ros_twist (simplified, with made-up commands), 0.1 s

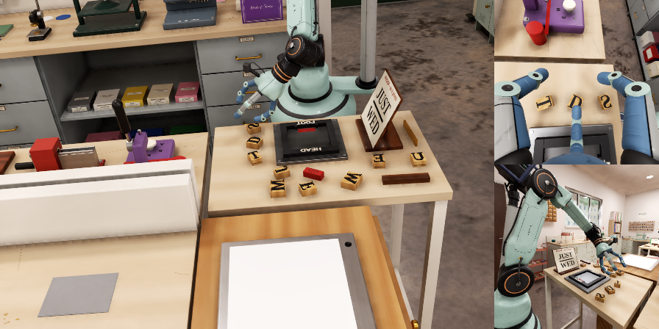R 392 -135 133, 7 -70 -71, -95 18 -27, 80, tips 0 -56 147, 38 22 147, -38 22 147. Base. Camera 1793 238 904, -80 -22 -55, -20 97 -10

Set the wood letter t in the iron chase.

twist: {linear: {x: 0.034, y: 0.004, z: -0.028}, angular: {x: 0.22, y: -0.40, z: -0.33}}
gripper: {position: 0.070}
thumb: {thumb_x: 0.000, thumb_y: 0.029, thumb_z: 0.000}
index: {index_x: -0.018, index_y: -0.006, index_z: 0.000}
middle: {middle_x: 0.018, middle_y: -0.006, middle_z: 0.000}
cmd_vel: {linear: {x: 0.000, y: 0.000}, angular: {z: 0.00}}
